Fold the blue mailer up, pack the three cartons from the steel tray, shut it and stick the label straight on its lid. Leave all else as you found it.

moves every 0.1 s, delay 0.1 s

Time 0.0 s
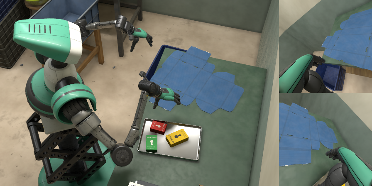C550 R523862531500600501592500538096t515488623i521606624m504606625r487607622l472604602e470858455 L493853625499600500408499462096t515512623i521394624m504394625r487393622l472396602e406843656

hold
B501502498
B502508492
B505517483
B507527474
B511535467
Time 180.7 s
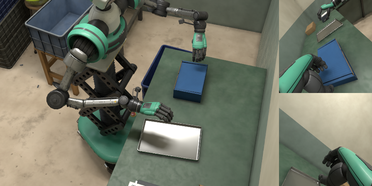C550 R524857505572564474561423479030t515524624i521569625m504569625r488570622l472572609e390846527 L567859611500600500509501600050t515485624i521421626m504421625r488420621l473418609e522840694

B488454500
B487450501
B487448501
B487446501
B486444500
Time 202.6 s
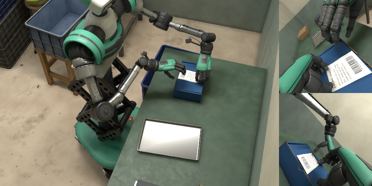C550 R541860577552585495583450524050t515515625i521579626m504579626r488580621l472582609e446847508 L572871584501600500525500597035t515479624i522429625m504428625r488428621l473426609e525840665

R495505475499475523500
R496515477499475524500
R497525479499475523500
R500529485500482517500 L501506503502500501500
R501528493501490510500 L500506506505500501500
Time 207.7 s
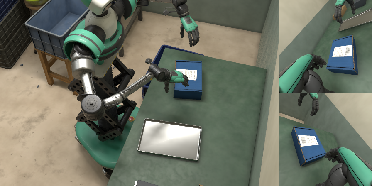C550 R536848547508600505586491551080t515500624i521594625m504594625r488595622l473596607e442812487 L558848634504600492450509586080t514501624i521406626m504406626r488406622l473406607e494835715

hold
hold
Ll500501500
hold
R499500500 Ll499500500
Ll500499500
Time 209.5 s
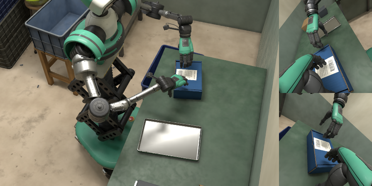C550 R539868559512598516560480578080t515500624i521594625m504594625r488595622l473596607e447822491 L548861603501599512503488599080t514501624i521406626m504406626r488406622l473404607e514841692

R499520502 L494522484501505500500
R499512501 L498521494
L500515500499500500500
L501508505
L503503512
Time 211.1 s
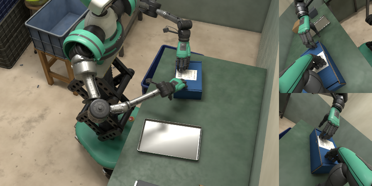C550 R539874559515597518557477579080t515500624i521594625m504595625r488595622l473596607e446826493 L547870611502599512511488599080t514501624i521406626m504406625r488406622l473404607e511841697

R499495497 L502492505
R499484494 L502482507
R499470489 L502473510m500498500
R498462484498503501500m500500499e496480491 L501470516499495500500m500497500
R498461477497508503500e493476489 L502471529495484499500
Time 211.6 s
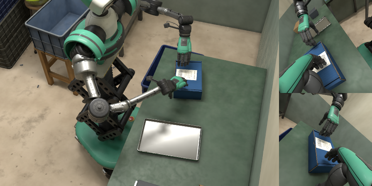C550 R539866556512598517558479579080t515500624i521594625m505594627r488595622l473596607e446823492 L548863614502599513510487599079t514501624i521406626m504408626r488406622l473404607e512839698

R498463473496512505500m499500499 L502474539492473499500
R499469475495514505500 L501478541490470498500e458479549
R500476479495513504500 L500482537490470498500e451504528
R500482482496511504500 L501486534491471498500e449529507
R500487486497508503500 L502489531492474499500e454533497
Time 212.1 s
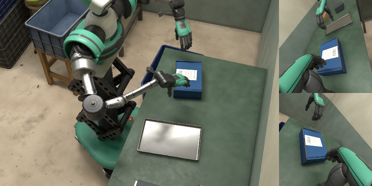C550 R538851545508599508574489567080t515500624i521594625m504594626r488595622l473596607e443813488 L548851631503600499466502594080t514501624i521406626m504406626r488406622l473404607e496832716

R500494492498505502500 L501492524494479499500
L501496514
L501499505500496500500
hold
R500500500
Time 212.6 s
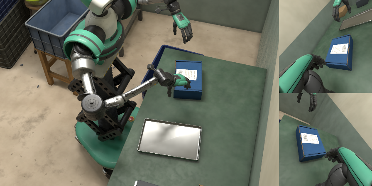C550 R538848542506600505578492562080t515500624i521594625m504594626r488595622l473596607e442811487 L549848639505600493445509583080t514501624i521406626m504406626r488406622l473404607e482842715

hold
hold
L499500500
L499500500
hold
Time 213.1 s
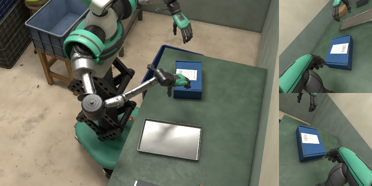C550 R538848542506600505578492562080t515500624i521594625m504594626r488595622l473596607e442811487 L549848639505600493445509583080t514501624i521406626m504406626r488406622l473404607e482842715

hold
hold
hold
hold
hold
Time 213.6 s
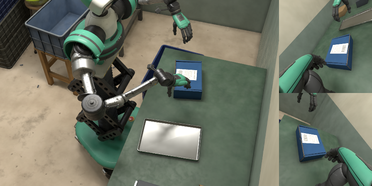C550 R538848542506600505578492562080t515500624i521594625m504594626r488595622l473596607e442811487 L549848639505600493445509583080t514501624i521406626m504406626r488406622l473404607e482842715

done
